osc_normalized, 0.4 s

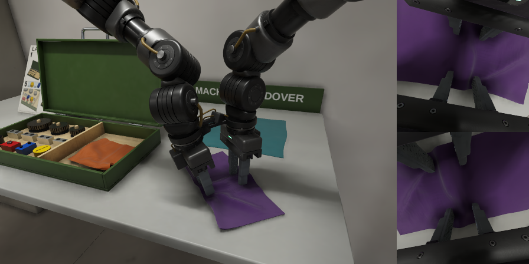R 455 -60 14, 0 0 -100, 55 83 0, 36. L 379 -15 16, 23 -16 -96, -56 -83 1, 36. Base. Camera -8 -280 367, 73 53 -42, 58 -82 -2

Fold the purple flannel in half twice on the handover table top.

[-0.002, 0.002, -0.001, 0.006, 0.008, 0.001, 0.40, -0.001, -0.003, -0.002, 0.001, -0.007, 0.000, 0.39, 0.000, 0.000, 0.000]
